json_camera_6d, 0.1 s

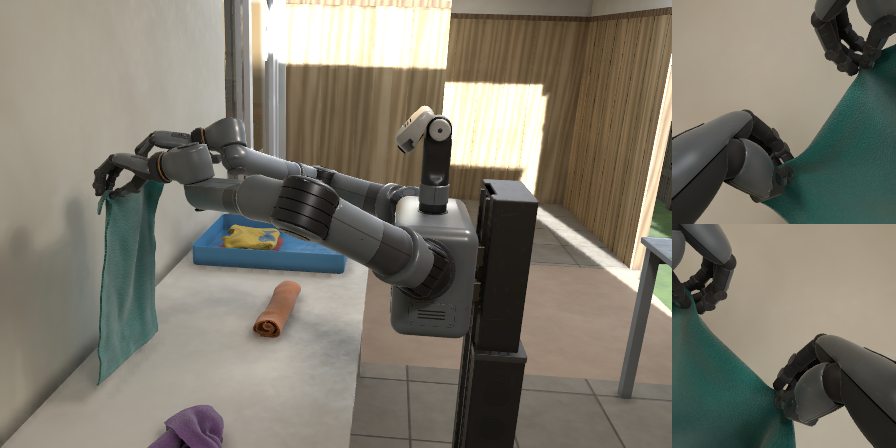R -461 -133 1420, -66 69 29, -74 -56 -37, 0, tips 17 44 121, 25 60 125, 6 58 125, -13 51 121. L -481 -66 1258, -66 69 29, 69 71 -14, 1, tips 18 -44 121, 25 -61 124, 6 -62 125, -13 -55 121. Base. Camera 1605, 3 -95 -30
{"right": {"position": [-0.461, -0.133, 1.420], "rotation": [0.095, 0.461, -0.883, -0.742, -0.558, -0.371], "gripper": 0.000, "thumb": [0.017, 0.044, 0.121], "index": [0.025, 0.060, 0.125], "middle": [0.006, 0.058, 0.125], "ring": [-0.013, 0.051, 0.121]}, "left": {"position": [-0.481, -0.066, 1.258], "rotation": [0.303, -0.107, 0.947, 0.688, 0.712, -0.139], "gripper": 0.001, "thumb": [0.018, -0.044, 0.121], "index": [0.025, -0.061, 0.124], "middle": [0.006, -0.062, 0.125], "ring": [-0.013, -0.055, 0.121]}, "base": [0.000, 0.000, 0.000]}

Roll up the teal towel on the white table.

{"right": {"position": [-0.449, -0.116, 1.425], "rotation": [0.101, 0.456, -0.884, -0.756, -0.543, -0.366], "gripper": 0.000, "thumb": [0.021, 0.069, 0.107], "index": [0.023, 0.038, 0.116], "middle": [0.006, 0.047, 0.120], "ring": [-0.013, 0.052, 0.121]}, "left": {"position": [-0.469, -0.048, 1.260], "rotation": [0.306, -0.106, 0.946, 0.704, 0.695, -0.150], "gripper": 0.000, "thumb": [0.021, -0.068, 0.108], "index": [0.023, -0.042, 0.116], "middle": [0.006, -0.051, 0.120], "ring": [-0.013, -0.055, 0.121]}, "base": [0.000, 0.000, 0.001]}
